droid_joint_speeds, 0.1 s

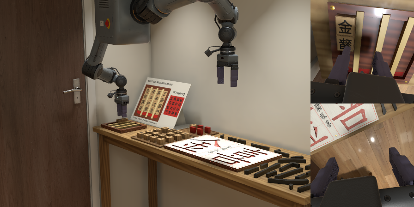R joints -32 107 16 130 -68 0 137, 325 -399 382, 0 0 -100, 0 -100 0, 94. L joints -20 14 49 84 -68 -64 29, 180 546 73, 0 0 -100, 17 -99 0, 42. Torso joints 717. Base. Camera -797 -2146 692, 40 90 -19, 91 -41 -2

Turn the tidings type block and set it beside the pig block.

[-0.03, 0.00, 0.00, -0.01, 0.02, -0.01, -0.01, 0.00, -0.34, -0.21, -0.52, 0.57, 0.10, 0.02, -0.53, 0.52, 0.007, 0.000, 0.000, 0.00]
